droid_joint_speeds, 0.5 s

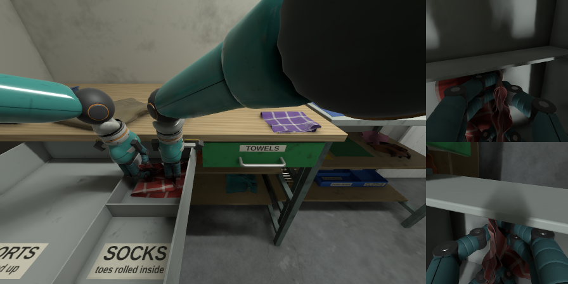R joints 84 -10 -96 18 92 -52 -141, 551 122 722, 22 12 -97, -96 -14 -24, 0, tips 0 -11 143, 12 6 145, -12 6 145. L joints 62 47 -73 76 68 -55 -143, 550 215 721, 23 -11 -97, 96 -13 25, 0, tips 0 10 146, 12 -7 148, -12 -7 147. Torso joints 480. Base. Head 0 33. Camera 197 0 1055, 84 0 -54, 0 -100 0

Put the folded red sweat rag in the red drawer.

[0.12, 0.19, -0.43, 0.57, -0.28, 0.31, 0.74, 0.80, 0.000, -0.053, 0.020, 0.000, 0.056, 0.016, 0.000, 0.054, 0.017, -0.09, 0.06, 0.00, 0.17, -0.47, 0.22, 0.31, 0.80, 0.000, 0.072, 0.025, 0.000, -0.071, 0.018, 0.000, -0.067, 0.018, 0.000, 0.000, 0.000, 0.000, 0.00, 0.00]
